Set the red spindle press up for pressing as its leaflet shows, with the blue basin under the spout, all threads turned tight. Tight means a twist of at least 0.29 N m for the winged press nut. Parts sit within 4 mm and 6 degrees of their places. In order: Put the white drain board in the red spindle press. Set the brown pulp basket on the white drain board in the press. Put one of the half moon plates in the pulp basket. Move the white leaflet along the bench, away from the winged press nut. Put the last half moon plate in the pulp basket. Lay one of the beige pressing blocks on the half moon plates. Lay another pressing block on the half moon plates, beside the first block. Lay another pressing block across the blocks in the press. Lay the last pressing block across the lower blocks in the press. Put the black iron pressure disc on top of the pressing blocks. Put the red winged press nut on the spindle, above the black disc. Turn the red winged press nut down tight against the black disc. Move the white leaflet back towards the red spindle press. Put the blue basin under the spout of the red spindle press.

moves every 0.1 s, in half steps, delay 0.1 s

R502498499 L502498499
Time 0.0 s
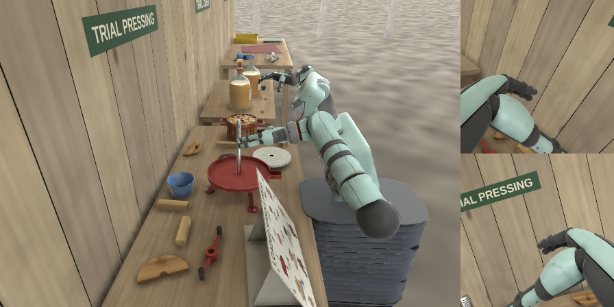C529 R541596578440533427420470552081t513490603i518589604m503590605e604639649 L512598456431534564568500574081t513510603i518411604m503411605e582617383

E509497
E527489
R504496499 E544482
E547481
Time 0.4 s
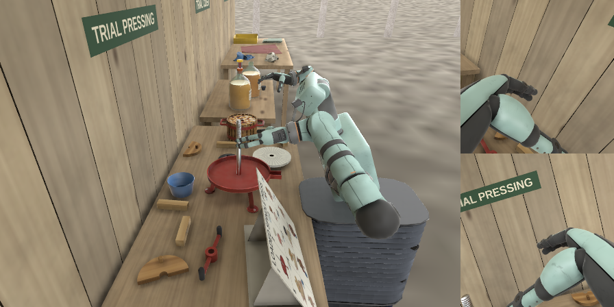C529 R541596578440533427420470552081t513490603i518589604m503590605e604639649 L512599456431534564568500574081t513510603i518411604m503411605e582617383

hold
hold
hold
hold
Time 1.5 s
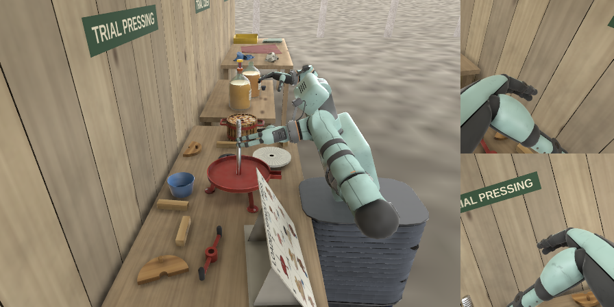C529 R541594577440533427420469552081t513490603i518589604m503590605e605637649 L512597456430533564568500574081t513510603i518411604m503411605e581616384

R508454499e522452498 L508454499e502458500
R502462500e522456498 L502462500e508454499
R498460500e524452497 L498462500e510450499
R498460502e524450497 L496462500e512448501
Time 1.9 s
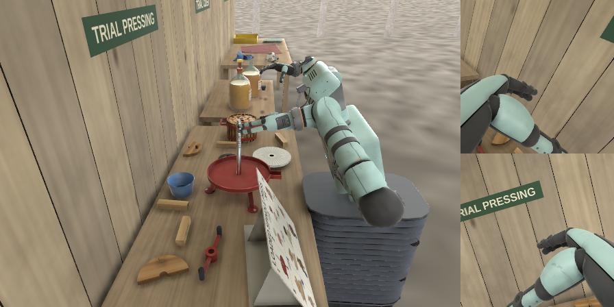C529 R543584577439532427421468552081t513490603i518589604m503590605e610626648 L514586456430532564568501574081t513510603i518411604m503411605e582607384

R498468500e522456498 L496468498e512452501
R496482500500500498500e522464500 L496484498500500498500e512458499
R494496501 L496498500e504478500
L498502500500500498500
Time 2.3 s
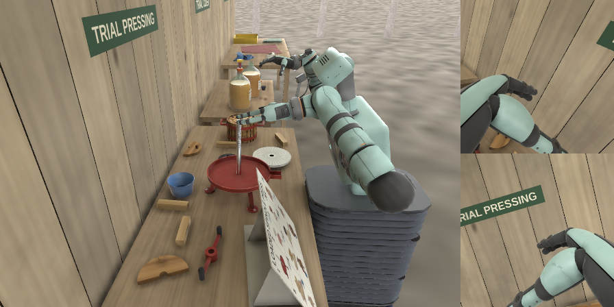C529 R541578577440533427420469552081t513490603i518589604m503590605e615617648 L513580456430533564568501574081t513510603i518411604m503411605e585597383

hold
hold
hold
B499498500
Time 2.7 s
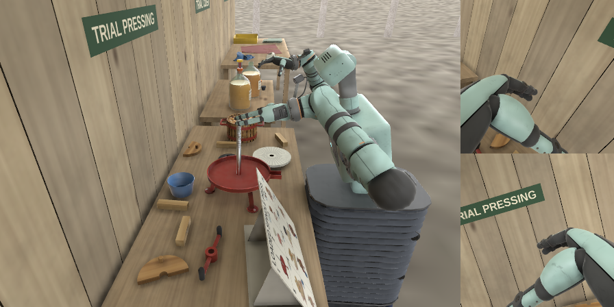C529 R540578578440533427420470552081t513490603i518589604m503590605e616617648 L512581456431534564568500573081t513510603i518411604m503411605e585596383

B493491500
B485481500
B478470500
B472461500
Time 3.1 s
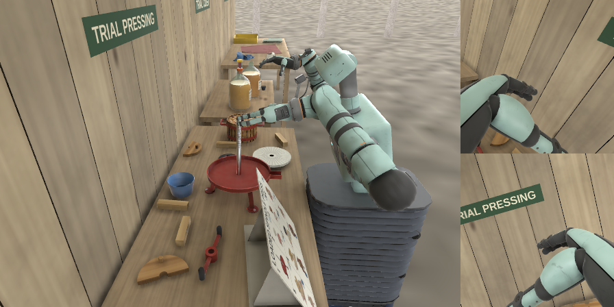C529 R543578579440534427420469552081t513490603i518589604m503590605e619617652 L514582458431533564568499573081t513510603i518411604m503411605e589596387

B467455500
B465453500
B465453500
B468457500
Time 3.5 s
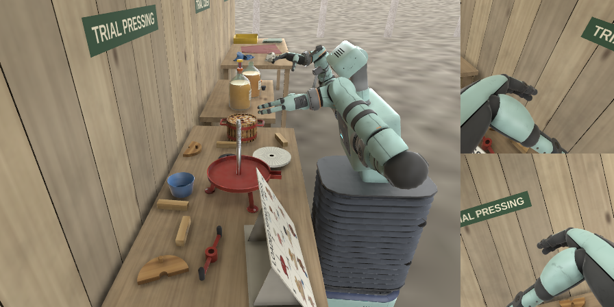C529 R560578599440533427420469552081t513490603i518589604m503590605e635617669 L532580478431533564568500573081t513510603i518411604m503411605e604596404

B473464500
B480473500
B488483500
hold
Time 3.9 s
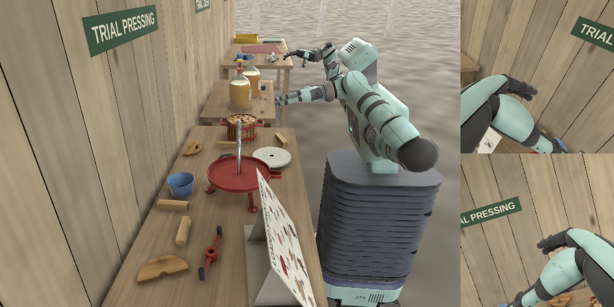C529 R575578615440532427420469552081t513490603i518589604m503590605e648616684 L546580493431534564568501574081t513510603i518411604m503411605e618596419

hold
hold
hold
hold
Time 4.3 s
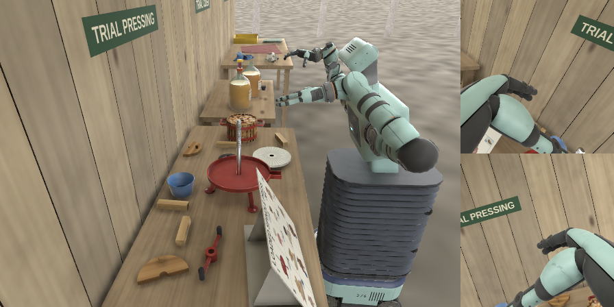C529 R574578614440533427420469552081t513490603i518589604m503590605e650616685 L545581492431534564568500574081t513510603i518411604m503411605e619596421

hold
hold
hold
hold
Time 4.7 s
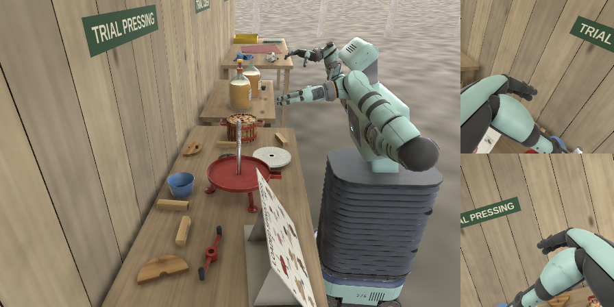C529 R575578615440533427420469552081t513490603i518589604m503590605e650617685 L546580494431533564568500574081t513510603i518411604m503411605e619596421

hold
hold
R498500502
R486506505500498496500
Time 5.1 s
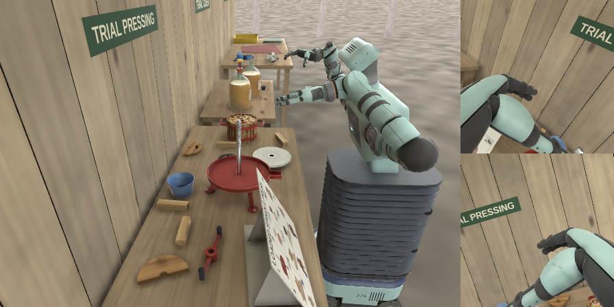C529 R575578615440533427420469552081t513490603i518589604m503590605e650617685 L546581493431533564568500574081t513510603i518411604m503411605e619596421

R473516509499494492500e486510501
R459526512499492490500e480520500 Le498500500
R447538516497492488500e478522500
R437550517499490486500e472524499
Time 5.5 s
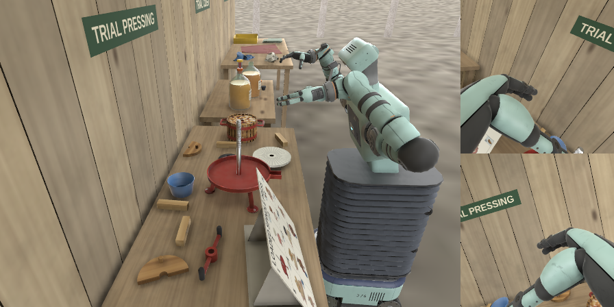C529 R569582616445536425417474549081t513490603i518589604m503590605e647619685 L546581493431533564568500574081t513510603i518411604m503411605e619596421

R429564514498488484500e466526498
R425576510500488484500e463524496
R422592504502486484500e461528496
R423604496504486483500e455528493
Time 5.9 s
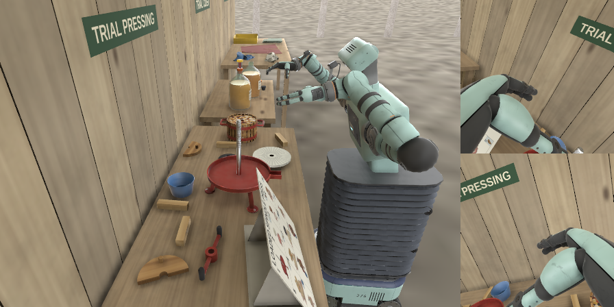C529 R553597619456541420410485541081t513490603i518589604m503590605e640625685 L546581493431534564568500574081t513510603i518411604m503411605e619596421

R430612489504486485500e457526490
R440614482507486487500e459522490
R452614479511486487500e459518490
R461604478511486489500e463514490
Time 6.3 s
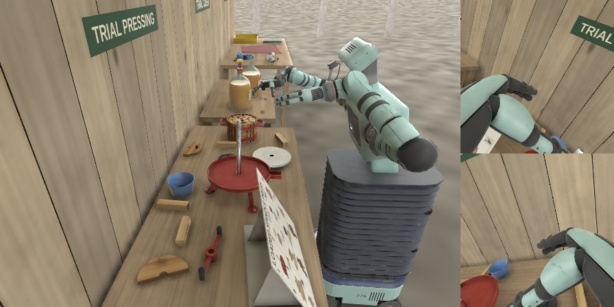C529 R538622617471547417405494530081t513490603i518589604m503590605e631631683 L546581493431534564568500574081t513510603i518411604m503411605e619596421

R472592481509488491500e469512489
R482576484509492493500e473508491
R491556487508494495500e479508494
R495532492506496497500e487506495
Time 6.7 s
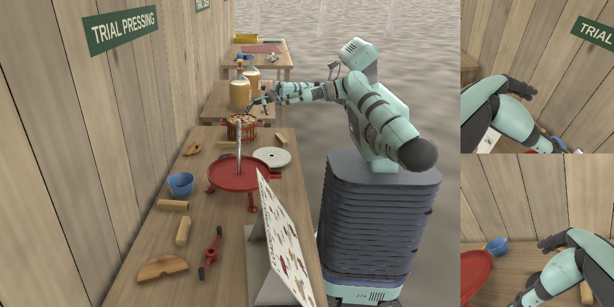C529 R531643613482555418402499521081t513490603i518589604m503590605e625633681 L546581493431534564568500574081t513510603i518411604m503411605e619596421

R500510498
hold
hold
hold
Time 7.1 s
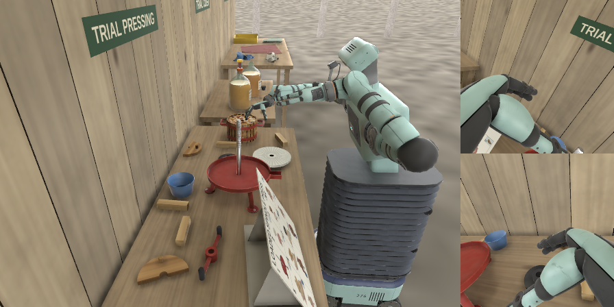C529 R530648612485557419402500519081t513490603i518589604m503590605e623634681 L546581493431533564568500574081t513510603i518411604m503411605e619596421

hold
hold
hold
R504494500
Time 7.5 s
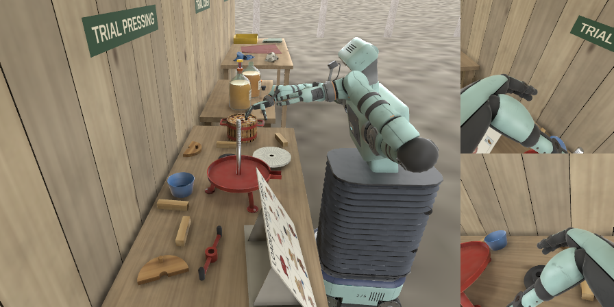C529 R530648612485557420402500519081t513490603i518589604m503590605e623634681 L546581493431534564568500574081t513510603i518411604m503411605e619596421

R504494500
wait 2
L502498500
L502502502502502498500
L505508508507504493500
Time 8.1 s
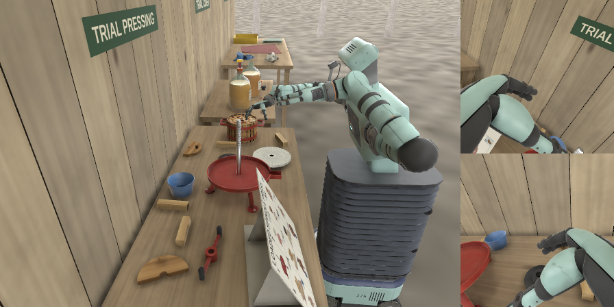C529 R531648612485557420402500519081t513490603i518589604m503590605e623633681 L546581493431533564568500574081t513510603i518411604m503411605e619596421

L505514514515506488500
L506522519520510482500
L509530525528514475500
L513534531537514468500
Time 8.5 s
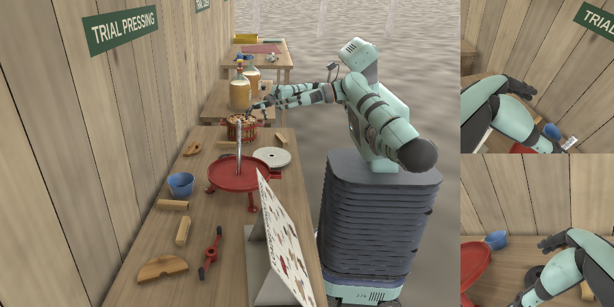C529 R531648612485557420402500519081t513490603i518589604m503590605e623633681 L547584496437533570571487569081t513510603i518411604m503411605e619597420

L518536534544514463500
L522534540550516457500
L529530545557516450500
L533522547566514441500
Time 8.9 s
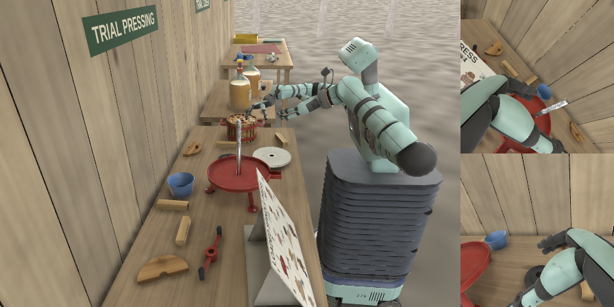C529 R531648612485557420402500519081t513490603i518589604m503590605e623633681 L551593505454522586568447550081t513510603i518411604m503411605e619599420

L537514546573510434500
L537500544579506427500
L532488539582504419500
L523476532587500410500
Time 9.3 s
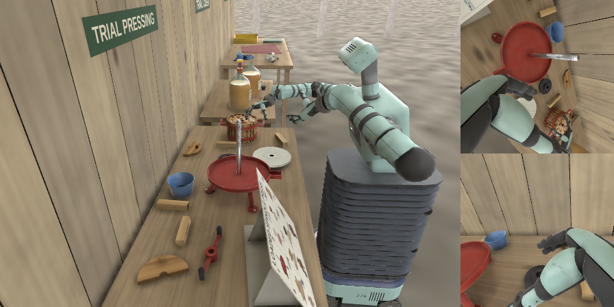C529 R531648612485557420402500519081t513490603i518589604m503590605e623633681 L558595516463491593532405504081t513510603i518411604m503410605e618603419

L512466521588496402500e496516498
L497462508590494396500e498516498
L481462496589490390500e499520494
L466466483589486386500e496522496
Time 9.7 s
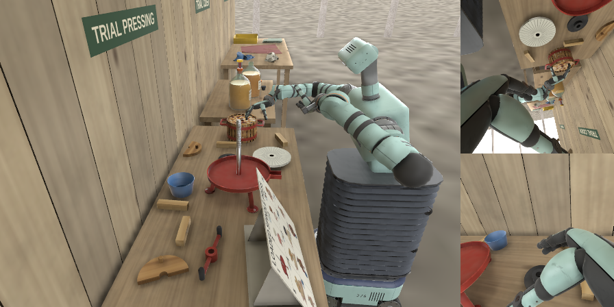C529 R531648612485557420402500519081t513490603i518589604m503590605e623634681 L560588520444467576466426442081t513510603i518411604m503410605e617607418

L453478475586486382500e494524497
L442498468584486379500e492524499
L436516463579484377500
L437536460576484377500
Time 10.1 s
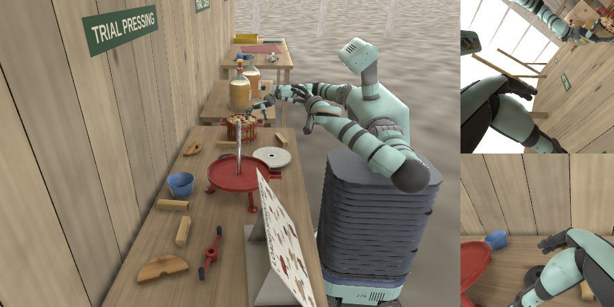C529 R531648612485557420402500519081t513490603i518589604m503590605e623634681 L548585515415492552448521417081t513510603i518411604m503410605e616611418

L444554464572484382500
L452568469568484384500e490526501
L463578476562484387500e490524501
L476584482555486392500e490518503
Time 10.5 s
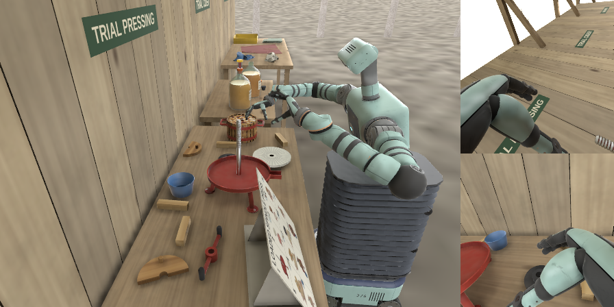C529 R531648612485557420402500519081t513490603i518589604m503590605e623633681 L535598507425542551511584447081t513510603i518411604m503410605e616616417

L489584489548486398500e490516503
L501580494540486407500e492512503
L510572499535488416500e494512501
L516564502530490424500e492508503
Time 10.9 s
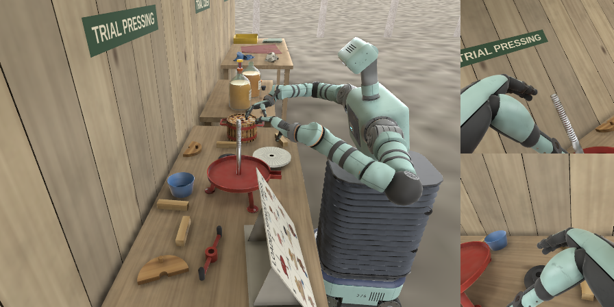C529 R531648612485557420402500519081t513490603i518589604m503590605e623633681 L533619505463565567576562482081t513510603i518411604m503410605e614620417

L521556506525492433500e492504503
L523544506520494444500e494500503
L521532504515496456500e494504503
L519522504511496467500e496506500
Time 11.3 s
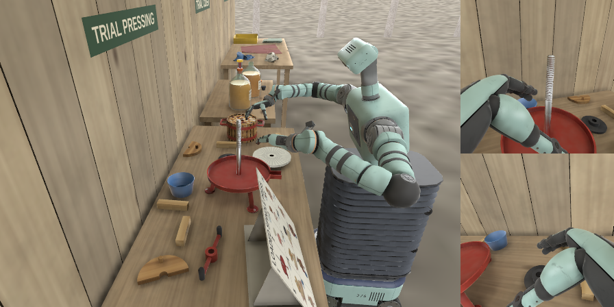C529 R531648612485557420402500519081t513490603i518589604m503590605e623633681 L537632507492561579598518496081t513510603i518411604m503410605e614622418

L512514503506498479500e496504500
L508504501503500490500e498498500
Le498498500
hold
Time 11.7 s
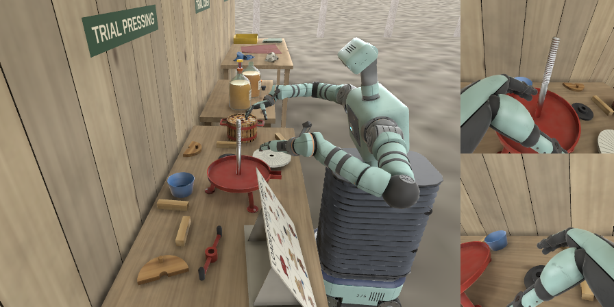C529 R531648612485557420402500519081t513490603i518589604m503590605e623633681 L540635508501557582600500498081t513510603i518411604m503410605e613623418

L502498500
hold
hold
hold
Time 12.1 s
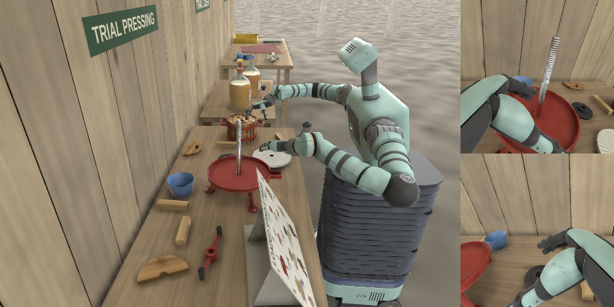C529 R531648612485557420402500519081t513490603i518589604m503590605e623633681 L540636508501557582600500498081t513510603i518411604m504410605e613623418

Li501500500m501500500
Li502500500
Lm502500500
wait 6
Ri501500500m501500500
Ri502500500
Rm502500500
hold
hold
hold
hold
R506502503502498500500 L497504512498498500500
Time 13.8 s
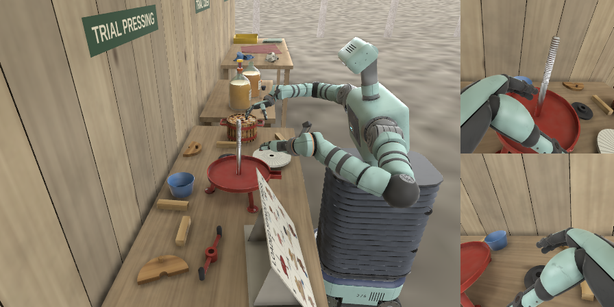C529 R531648612485557420402500519081t513490603i520589604m505590605e623633681 L540636508501557582600500498081t513510603i520411604m505410605e613623418

R509510507504494502500 L493514527496498500500
R512518515506490501500 L485526546494498501500e442534522
R516526518508488501500 L478536563492496501500e423566536
R520532520510488503500 L474542577490494503500e411580554
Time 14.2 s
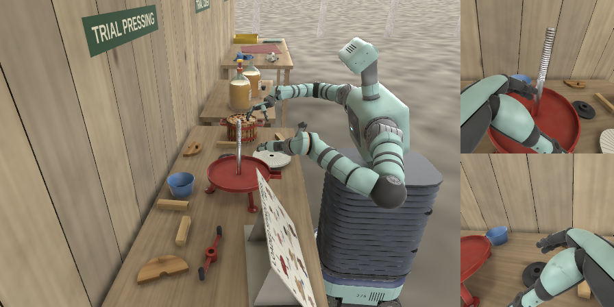C529 R533651614489560421401499514081t513490603i520589604m505590605e625634681 L537641515500560580600500500081t513510603i520411604m505410605e606625420

R522534522512486503500 L473546583488494503500e411580568
R523534524512484503500 L477546585488494501500
R523534524512484503500 L485546582488494501500
R522534522512486503500 L504546578488494503500
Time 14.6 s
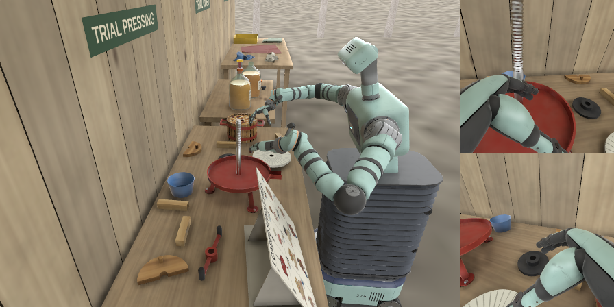C529 R537660619496567426400496502081t513490603i520589604m505590605e629636682 L531651533496566575600501504081t513510603i520411604m506410605e588641434

R522534522512486503500 L526546574490494503500
R522534522512484503500 L548544569490494501500
R522534522512484503500 L561542566490494501500
R522536520512486503500 L565542565490496503500
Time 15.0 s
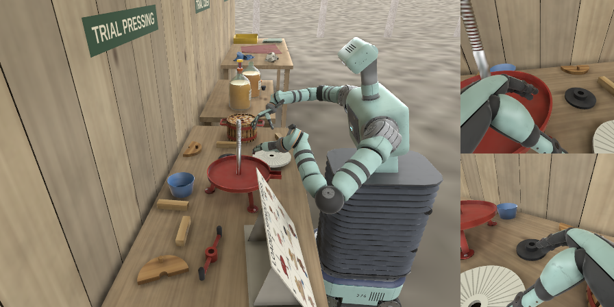C529 R542668624502573432401494490081t513490603i520589604m505590605e633639682 L537662549492572569600503508081t513510603i520411604m506410605e579654450

R518536516512488501500 L565544564488496501500
R515538508508490501500 L563546560490496501500
R512538501506494501500 L556550556492496501500e508550574
R508536495 L539554546494496501500e512538553
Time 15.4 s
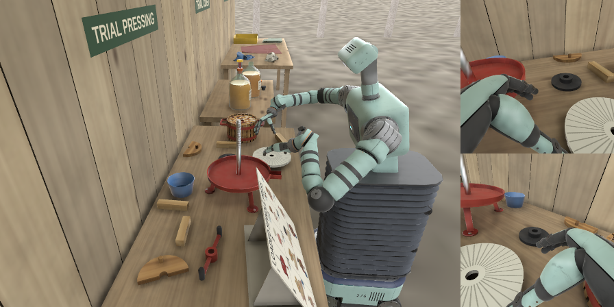C529 R546677628507578438402494481081t513490603i520589604m505590605e635643681 L551673563488577563599506511081t513510603i520411604m506410605e578667467

R503534490 L523554532496498500500e514526533
R503526490 L512542519498500500500e511514513
R503516492 L505530508e506506503
R502504496 L502514502
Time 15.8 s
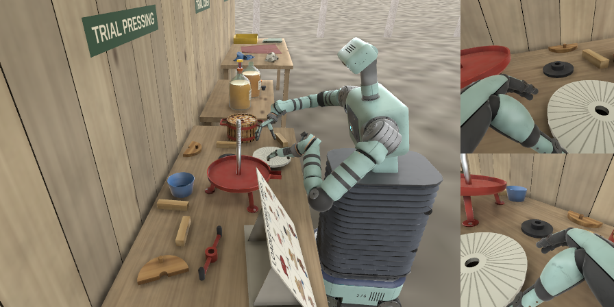C529 R546685626507579439402494481081t513490603i520589604m505590605e636647680 L555684570487579560599506513081t513510603i520411604m506410605e581673475

hold
L500498498
hold
hold
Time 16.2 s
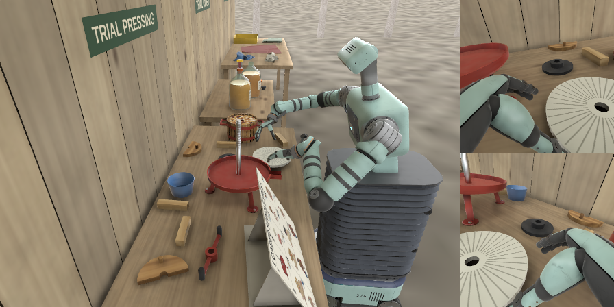C529 R546685626507579439402494481081t513490603i520589604m505590605e636648679 L555685570487579560599506512081t513510603i520411604m506410605e581674475

L502496498
L504494498
L504494496
hold
L502496498
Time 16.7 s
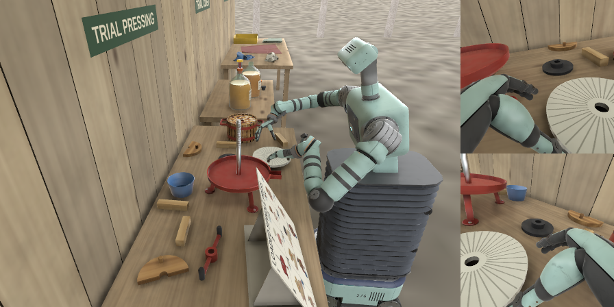C529 R546685626507579439402494481081t513490603i520589604m505590605e636648679 L555685570487579560599506512081t513510603i520411604m506410605e581674475

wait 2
R501506494 L500506500
R503516492500498500500 L500516504
R503526490 L501528506
R503534490 L499536508e500502502
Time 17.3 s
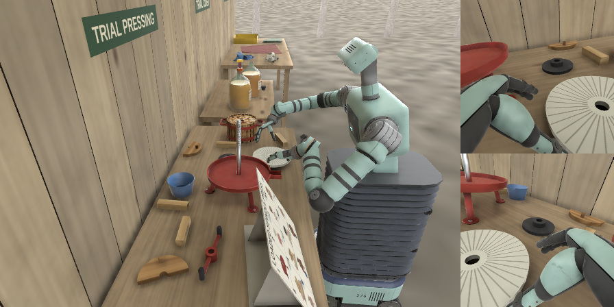C529 R546687625507579439402494481081t513490603i520589604m505590605e636649679 L555687571487579560599506512081t513510603i520411604m506410605e582674475

R503532488 L499534508e498500504
R503524488 L499526508
R504512485 L499514512
R504504483 L499504514
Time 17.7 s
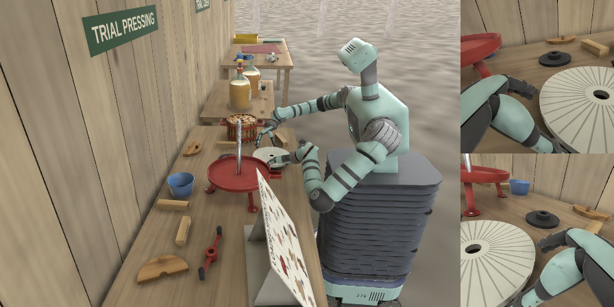C529 R546695623508579439402494480081t513490603i520589604m505590605e635654677 L554695573487579560599506513081t513510603i520411604m506410605e582675476

R504498485 L499498510
R503496488 L501498508
R503498490 L501498508
R503498490 L499498508
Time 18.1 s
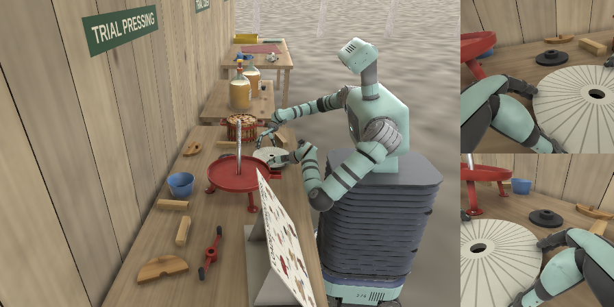C529 R547695620507579439402494480081t512489603i520589604m505590605e635655676 L554696576487579560599506512081t512511603i520410604m506410605e582676478

hold
Rt503501501 Lt504498501
Rt504502501 Lt506498501
Rt505502501
Rt505503501 Lt507497501
R503498492t506503501m501498500 L500498504i500501500
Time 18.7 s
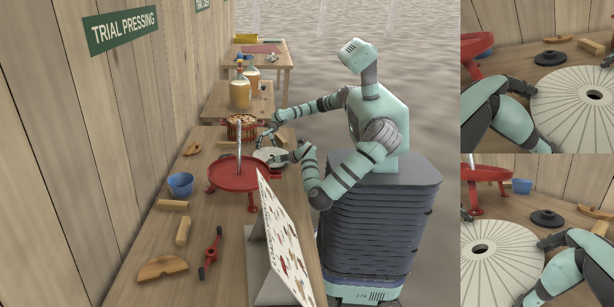C529 R547696620507579439402494480081t510488602i520589604m505591605e635655676 L554696576488579560599506512081t510512602i520410604m505410605e582676479

R503498488 L501498508t507496502
Rt507504502m502497501 Lt508496502
Rt509504502 Lt510495502i500501500
Rt510505502m503497501 Li500502500m502501500
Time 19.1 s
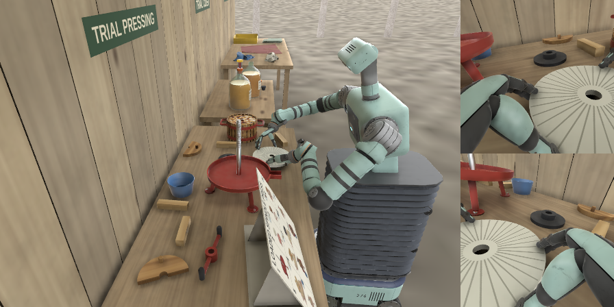C529 R547695619507579439402494480081t508487602i520589604m504591604e635655676 L554696577488579560599506512081t509513602i520411604m504410605e582676480

Rt511506502 Lt511494503i500502501
Rt511506503m504496501 Lt512493502i500503501m503502500
Rt512507503 Lt512493503i500505502m503502501
Lt513492503
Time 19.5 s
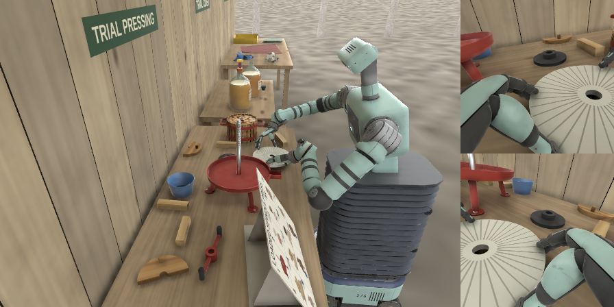C529 R547696619508579439402494480081t509487602i520589604m505591605e635655676 L554696577488579560599506512081t510513602i520412604m504410605e582676480

R505496491t513508503 L501494506t513492503i499506501m503502501
R505490489t513508503m503495501 L501488506t514491503i499505501
R503476490t514508503 L500476504t515491503i498505501m504502501e493494511
R501456486 L498458502e487490511
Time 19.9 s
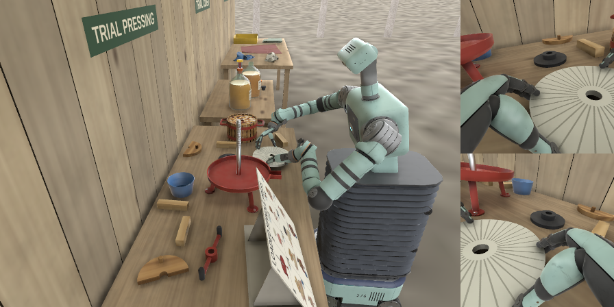C529 R547694619508579439402494480081t510488602i520589604m505591605e635654677 L554694577488579560599507512081t509513602i521416605m504409605e582676480

R496438480498500500500t514509503 L494438497t516490503e487488513
R485424469498498500500t515509503m504494501 L487424487502496500500t517490503i499504501m504504500e485486510
R474416461498496500500 L480416478502494500500t518490503e481480506
R467414451498496500500t515510503 L473414469502492500500t519489503i499504501e478478502
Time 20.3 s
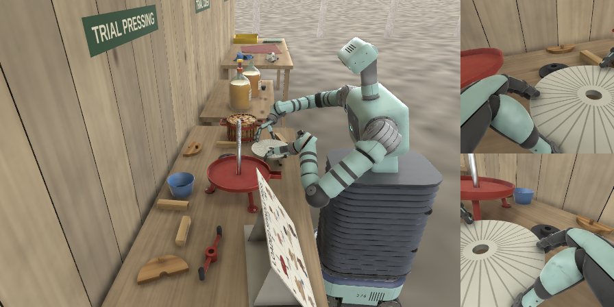C529 R544681616509579440403494478081t511488602i520589604m505591605e631648679 L551681574487579560599507513081t509512602i520417606m505409605e579673480

R462412444498496500500m504494501 L468412463502492500500m504505500e476474499
R460412442498496500500t515511503m503493501 L466412463502492500500t519488503e476470499
R460412442498496502500 L466412463500492500500i498504500e474466501
R462410442498496502500t515512503 L468412463500492500500t520487503e472460499
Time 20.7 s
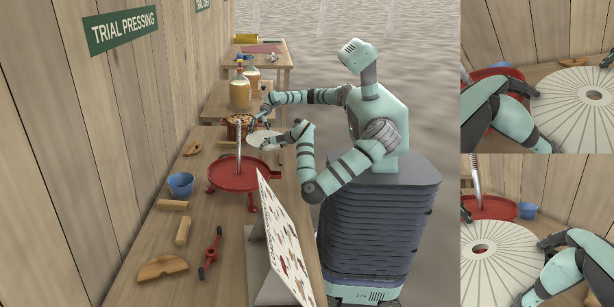C529 R535663607512579440404494474081t512488602i520589604m505591605e617642677 L544663564485579559598506517081t510512602i520418606m505409605e574667478

R462412442498496500500t515512503 L468414463502490500500t520487503e470458497
R460412442498496500500 L466414463502490500500t520486503i499504501m504506501
R460412442498496502500t515513503m503493501 L466414463502492500500t521486503i499504501
R461410440498496502500t516513503 L466412463502492500500i499505501
